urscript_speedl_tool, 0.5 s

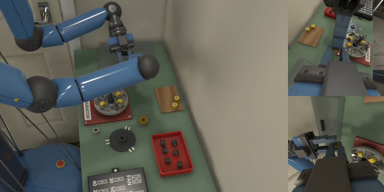R -25 781 787, -25 71 66, 26 71 -66, 14. L -35 796 811, 30 59 -75, -93 0 -37, 29. Base. Camera 908, 3 76 64, 100 -3 0

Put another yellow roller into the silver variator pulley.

speedl(in_tool([-0.020, -0.003, -0.030, -0.14, -0.01, 0.13]), a=5) # right
rq_move(255) # right
speedl(in_tool([-0.007, -0.007, -0.041, 0.00, -0.13, -0.20]), a=5) # left
rq_move(177) # left
set_base([0.000, 0.000, 0.000])
